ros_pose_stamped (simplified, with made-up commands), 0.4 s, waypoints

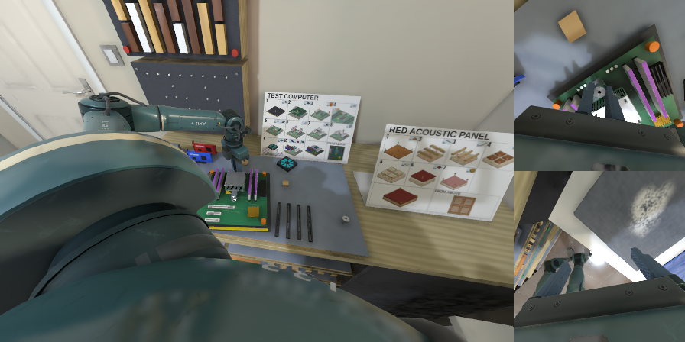R 362 -380 216, 0 0 -100, 0 -100 0, 110. L 377 476 77, 0 0 -100, -5 -100 0, 19. Base. Head 46 44. Camera 86 59 555, 50 51 -70, 72 -69 0
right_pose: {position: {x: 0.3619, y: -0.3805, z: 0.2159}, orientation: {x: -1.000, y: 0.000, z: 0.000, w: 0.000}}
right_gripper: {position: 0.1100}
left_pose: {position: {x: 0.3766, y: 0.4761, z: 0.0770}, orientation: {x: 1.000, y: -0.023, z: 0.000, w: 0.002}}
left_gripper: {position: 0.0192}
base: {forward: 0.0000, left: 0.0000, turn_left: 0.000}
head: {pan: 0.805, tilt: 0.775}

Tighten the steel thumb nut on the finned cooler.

right_pose: {position: {x: 0.3618, y: -0.3805, z: 0.2159}, orientation: {x: -1.000, y: 0.000, z: 0.000, w: 0.000}}
left_pose: {position: {x: 0.3772, y: 0.4766, z: 0.0780}, orientation: {x: 1.000, y: -0.023, z: 0.003, w: -0.001}}
left_gripper: {position: 0.0342}
base: {forward: 0.0000, left: 0.0001, turn_left: 0.000}
head: {pan: 0.802, tilt: 0.775}
